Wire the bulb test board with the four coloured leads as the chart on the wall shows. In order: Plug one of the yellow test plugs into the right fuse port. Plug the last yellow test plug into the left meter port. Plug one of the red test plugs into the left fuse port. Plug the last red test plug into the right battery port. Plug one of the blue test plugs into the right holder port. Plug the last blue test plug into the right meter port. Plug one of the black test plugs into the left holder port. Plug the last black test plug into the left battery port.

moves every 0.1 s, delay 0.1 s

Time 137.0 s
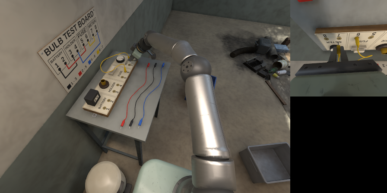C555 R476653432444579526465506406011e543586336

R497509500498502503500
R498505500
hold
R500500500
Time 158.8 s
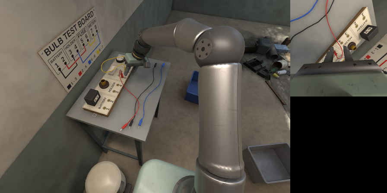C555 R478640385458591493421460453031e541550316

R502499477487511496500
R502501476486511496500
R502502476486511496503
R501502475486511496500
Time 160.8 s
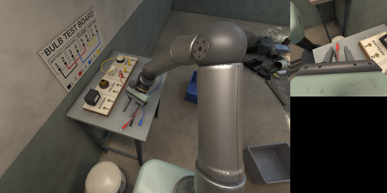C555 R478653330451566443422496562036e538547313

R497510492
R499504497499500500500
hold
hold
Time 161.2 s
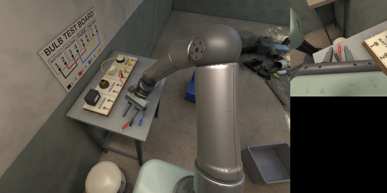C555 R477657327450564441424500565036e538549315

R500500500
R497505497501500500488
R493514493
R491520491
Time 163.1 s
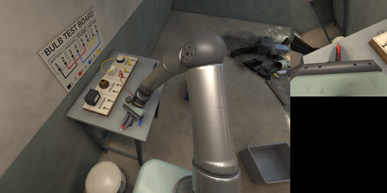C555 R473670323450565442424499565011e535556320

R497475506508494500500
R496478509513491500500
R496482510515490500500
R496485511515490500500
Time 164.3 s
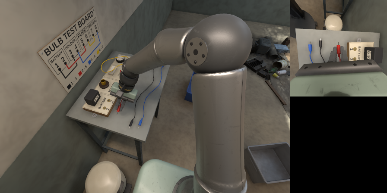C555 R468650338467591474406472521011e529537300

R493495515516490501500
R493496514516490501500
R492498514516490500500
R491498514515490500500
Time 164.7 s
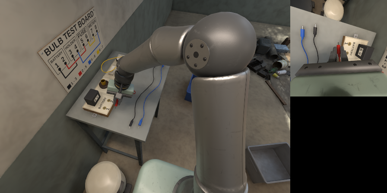C555 R464648345469595492405469499011e528535296

R491498514515490500500
R492500513516491500500
R491501511516491500500
R491501511516490500500
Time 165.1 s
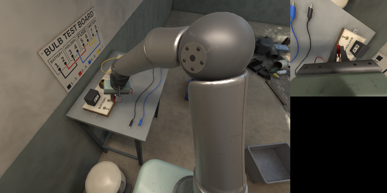C555 R461648351470595510407472477011e525534293

R490502511515490500500
R490503509515490501500
R491505508516490501500
R491505507516490500500
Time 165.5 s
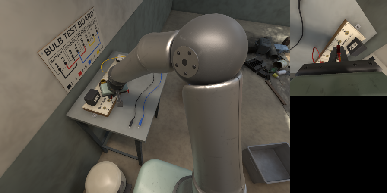C555 R456649355466590527412480457011e522534292

R491506506515490500500
R492507506515491500500
R493508505514492500500
R493508503512493500500
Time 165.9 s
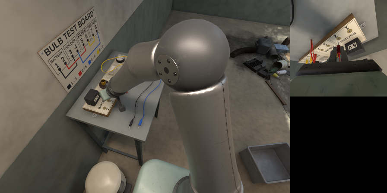C555 R452651358461582542420492440011e515535289

R495509502508495500500
R497509501
R499506501
R500502500500500500500
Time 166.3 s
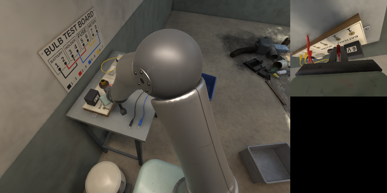C555 R450655359457576549425500434011e508537289

hold
hold
hold
hold
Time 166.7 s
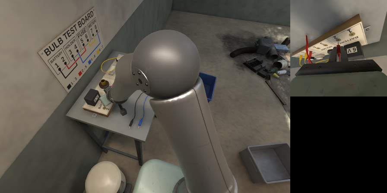C555 R450656359457576549425500434011e507538289

hold
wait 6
R500502499500500501500
R500504499
R500506499
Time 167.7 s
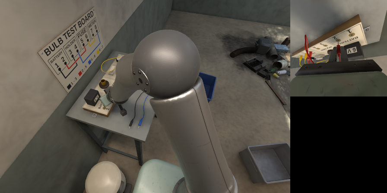C555 R450656359457576549425500434011e508538289

R500506500501500500500
R500505500
R500505500
R500506500
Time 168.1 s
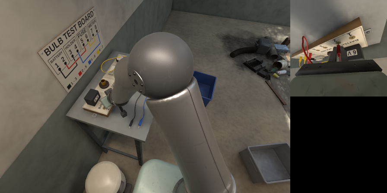C555 R450659359456575550425500434011e506539290

R500507500
R500508500
R500508500
R500510500
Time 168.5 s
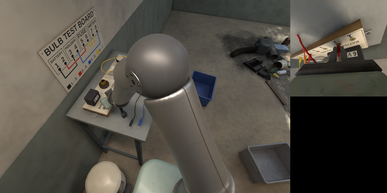C555 R450660359456574550425500434011e505540291

R500511500
R500512500
R500512500
R500515500
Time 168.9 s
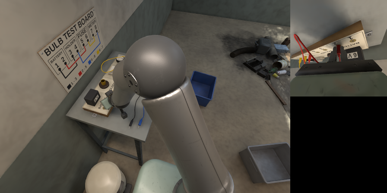C555 R449661360455574551425500434011e504541292

R499501501500500500500
R500500500498500498500
hold
hold
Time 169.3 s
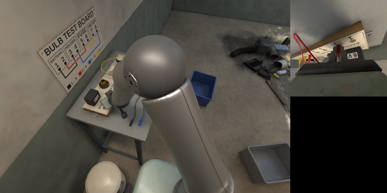C555 R450661359456574550425500434011e504541291

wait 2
R501500499499500500500
hold
R501499499499500499500
hold
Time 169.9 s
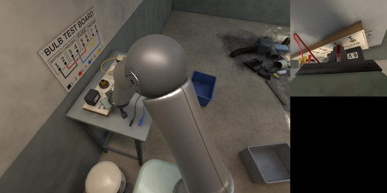C555 R450662359456574550425500434011e504541292

hold
R500500500500500500500
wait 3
R500500500500500500517
hold
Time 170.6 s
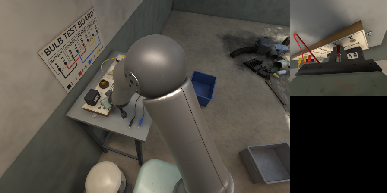C555 R450662359456575550425500434011e504541292

hold
hold
R500499500
R503493496
R507484492499500500500
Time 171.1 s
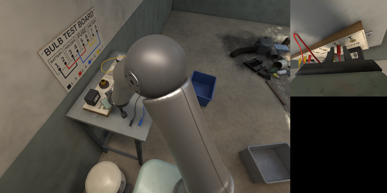C555 R450661359456575550425500434028e504541291

R511474488496502499500
R514467486492504498500
R512468487489505498500
R511475491486507497500
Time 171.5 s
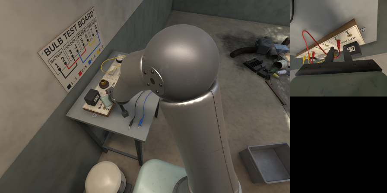C555 R454651354459578546423497436028e514533285

R510479493484508497500
R510480492483508497500
R511481493484508497500
R511484493484507497500
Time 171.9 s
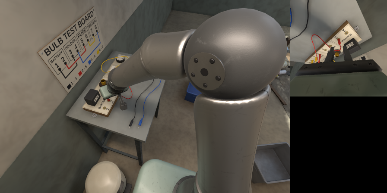C555 R459640350467589531416487448028e525528283

R512486493484507497500
R513487494484508497503
R513489493484508497500
R515492494484508497504
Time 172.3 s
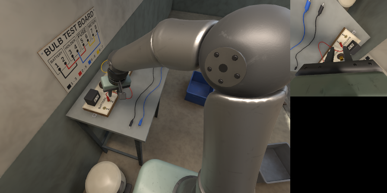C555 R464633347474596512410480462028e530528283

R516494494484508496500
R517496494484507496500
R517498494484507497500
R518500495484508497503
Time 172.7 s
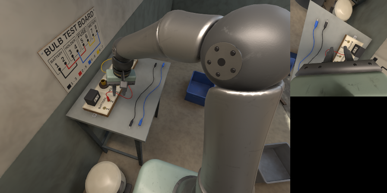C555 R472630344479597491405478479032e531529286

R518503494484508497500
R519505494484508497500
R519508494484508497500
R519510494485508497500
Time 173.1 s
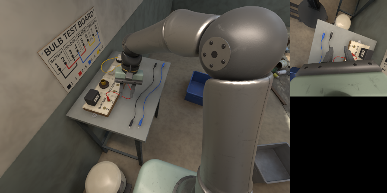C555 R480631342481593469402479496035e533532292

R519512494485507496500
R518514494484507496500
R516517494484508497500
R515518494484508497500
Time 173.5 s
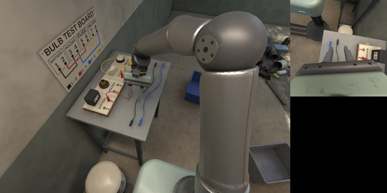C555 R488636339481584450402485513035e534537301

R514520493484508497500
R512523494485508497500
R509526493487507497500
R506529492489505498500
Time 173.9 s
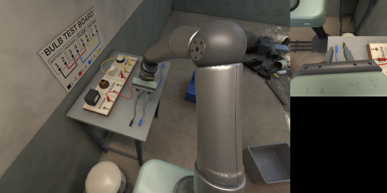C555 R494645336477571434404494528035e536546311

R504525493493503499500
R501518496
R500510497
R500504499
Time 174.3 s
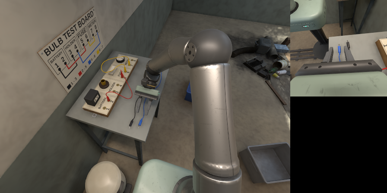C555 R496656333474564427406500533035e537554318

hold
hold
R497509495500500499495
R495518490
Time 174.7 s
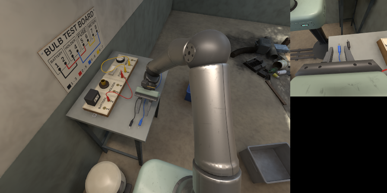C555 R496657333475564427406500533035e536554319

R495523489
R497523492
R498519495
R499513497
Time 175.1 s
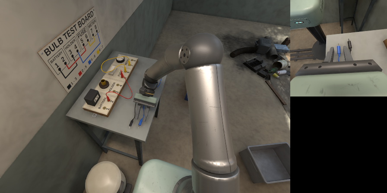C555 R494666329475564427406500533030e535558322

R500506498
hold
hold
R500500500501500500470
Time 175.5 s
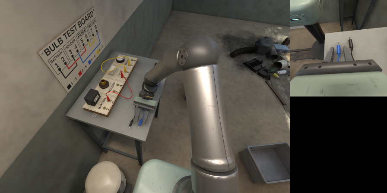C555 R494670328475564427406500533030e534560323

hold
hold
hold
hold
hold
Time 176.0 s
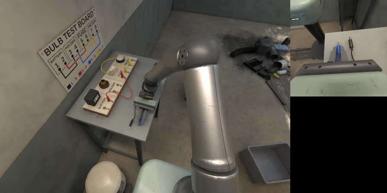C555 R494670328475565428406500533011e534559323

R499488502
R498475504
R496467508505496503500
R494464513510492505500
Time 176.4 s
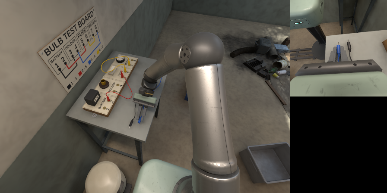C555 R493663329475565428405499532011e535556320

R494468515512490506500
R493476516512490506500
R493481519513490507500
R493483521514489507500
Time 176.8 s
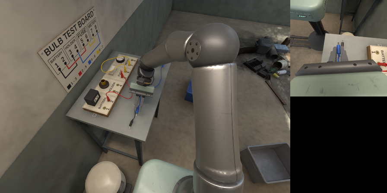C555 R490650336479576438402486516011e535547312

R493486522514489507500
R492489523513489507500
R493491523513490506500
R493493523514490506500
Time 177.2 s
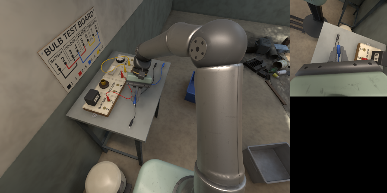C555 R487644346479585452404474495011e535544309

R493496523514489507500
R493498524514489507500
R492500524513490507500
R492501524513490507500
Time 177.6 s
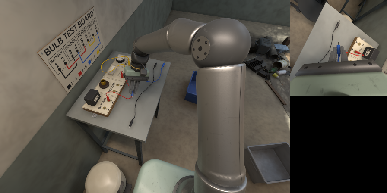C555 R484642357477592467409468473011e536543308

R493503523514490507500
R493504522514490507500
R492505521514489507500
R491506520514489507500
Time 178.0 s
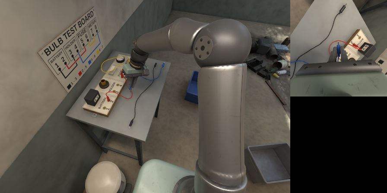C555 R481644367471594483419466452011e537544309

R491507519514490507500
R491508518514490507500
R490508517513489506500
R489508515513489506500
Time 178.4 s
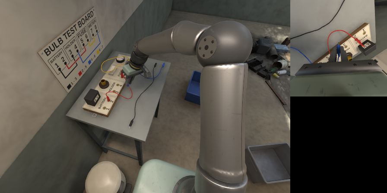C555 R477647376463593497432471432011e540546311

R489508514514490507500
R488508513514490508500
R487507512514490507500
R487508510513490507500
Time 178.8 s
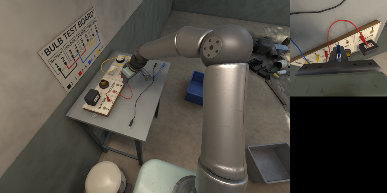C555 R471650382453588509447481417011e544549315

R486507509513489507500
R486507509513489507500
R484506507512491506500
R484506507510493505500
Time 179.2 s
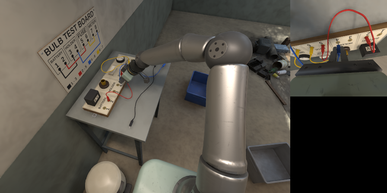C555 R465654386442580518463494407011e550556320

R486505505506496503500
R490504504
hold
hold
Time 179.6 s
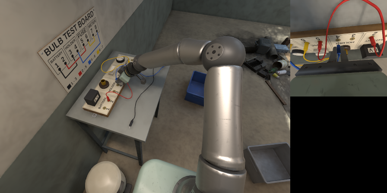C555 R459656388438576521468500405011e551561324

hold
hold
hold
hold
R499502500
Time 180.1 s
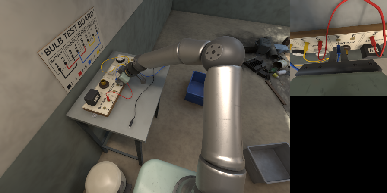C555 R460656388438576521468500405011e551561324

R500503499501500501500
R500505499
R500505500
R500506500
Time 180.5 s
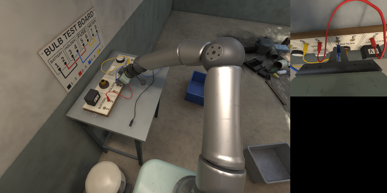C555 R459657388438575521468500405011e551562325

R501506500
R501507500
R500507500
R500507500
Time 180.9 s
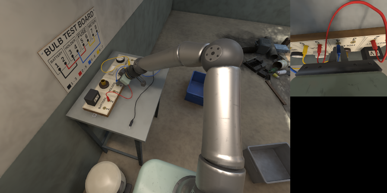C555 R459659388438575522468501405011e552564326

R500508500
R500510500500500499500
R500511500
R500512500
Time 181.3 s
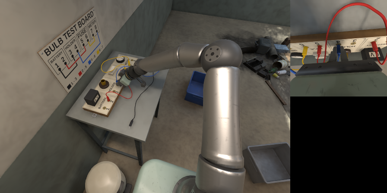C555 R459661388437575522468501405011e552565327

R500512500
R500514500
R500516500
R500501501499500499500
